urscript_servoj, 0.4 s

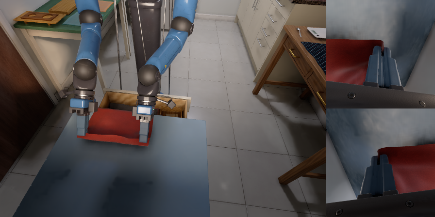R joints -16 0 90 -15 -48 -69, 579 -117 179, 69 0 -72, -72 -1 -69, 2. L joints -18 1 89 -17 -49 -66, 578 108 180, 70 0 -72, 72 0 70, 2. Torso joints 757. Base. Camera 892 199 727, -65 -5 -76, -11 99 3
servoj([-0.2779, 0.0076, 1.5623, -0.2569, -0.8369, -1.2005]) # right
rq_move(250) # right
servoj([-0.3066, 0.0128, 1.5576, -0.2892, -0.8468, -1.1479]) # left
rq_move(250) # left
set_torso([0.757])
set_base([0.000, 0.000, 0.0000])

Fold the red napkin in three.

servoj([-0.2628, 0.0728, 1.4323, -0.2772, -0.7403, -1.1844]) # right
rq_move(247) # right
servoj([-0.2905, 0.0759, 1.4274, -0.3164, -0.7433, -1.1261]) # left
rq_move(247) # left
set_base([0.000, 0.000, 0.0004])
